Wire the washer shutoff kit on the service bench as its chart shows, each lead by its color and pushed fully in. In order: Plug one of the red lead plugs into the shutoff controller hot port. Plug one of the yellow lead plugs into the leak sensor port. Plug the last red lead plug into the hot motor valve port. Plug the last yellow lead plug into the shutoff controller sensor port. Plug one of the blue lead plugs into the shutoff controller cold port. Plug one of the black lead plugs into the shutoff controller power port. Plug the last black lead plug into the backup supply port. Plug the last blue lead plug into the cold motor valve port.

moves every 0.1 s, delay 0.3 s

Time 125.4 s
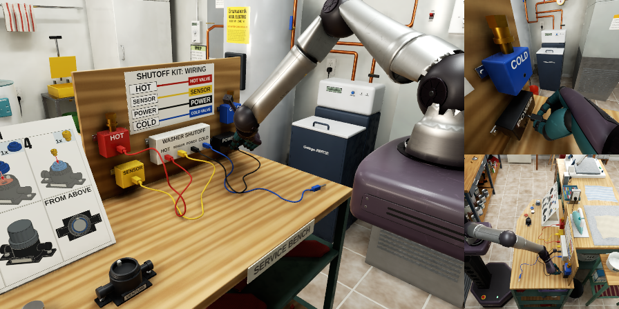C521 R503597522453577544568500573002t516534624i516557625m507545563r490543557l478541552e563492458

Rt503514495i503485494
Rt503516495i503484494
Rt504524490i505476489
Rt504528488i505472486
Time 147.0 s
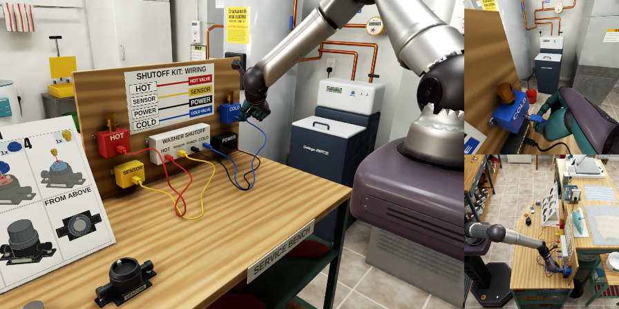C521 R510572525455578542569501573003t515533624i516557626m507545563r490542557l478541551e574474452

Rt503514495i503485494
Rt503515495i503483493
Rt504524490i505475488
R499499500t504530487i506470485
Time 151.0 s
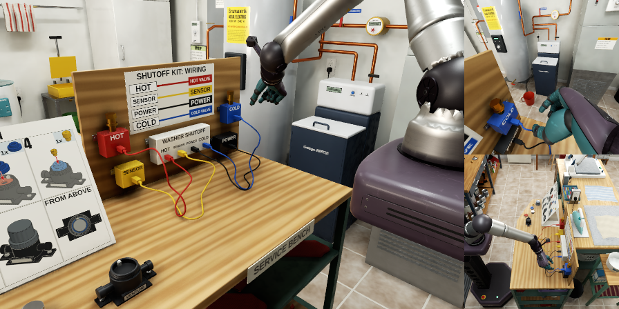C521 R521554514454578542568500573015t515526624i515568626m506543574r490541565l479540559e584456439

hold
hold
hold
hold
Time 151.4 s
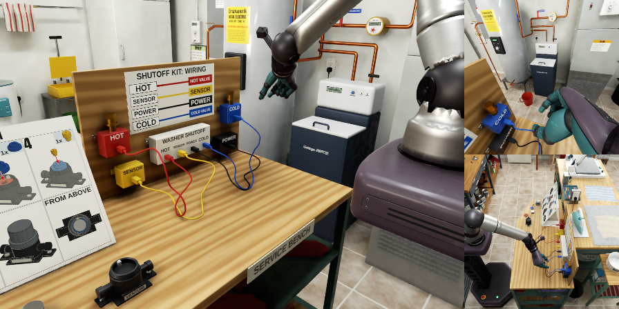C521 R526549508455578542568500573015t515526624i515568626m506543574r490540566l478539560e588451432

hold
hold
hold
hold
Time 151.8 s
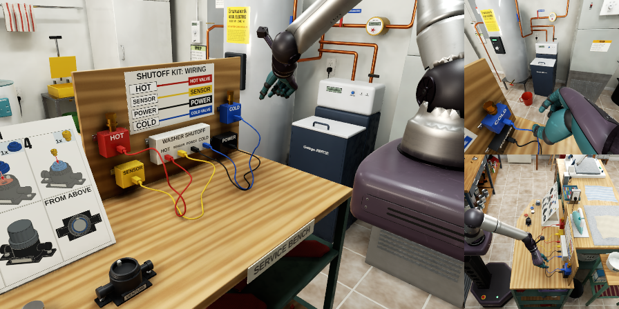C521 R527549508455578542568500573015t515526624i515568626m506543574r490540566l478539560e588451432

hold
hold
hold
hold
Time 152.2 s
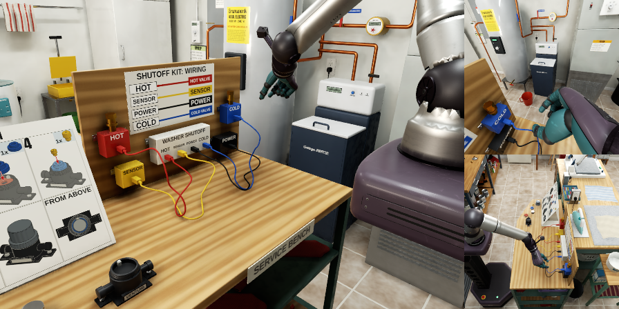C521 R527549508455578542568500573015t515526624i515568626m506543574r490540566l478539560e588451432

done
